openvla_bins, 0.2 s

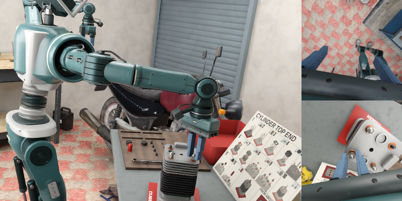R 131 160 964, -11 96 26, -68 -26 68, 20. L -358 -299 1806, -11 96 26, 56 28 -78, 110. Base. Camera 592, 12 -96 -26

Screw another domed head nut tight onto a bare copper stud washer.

128 128 128 138 43 105 47 128 128 128 128 128 128 255 128 128 128
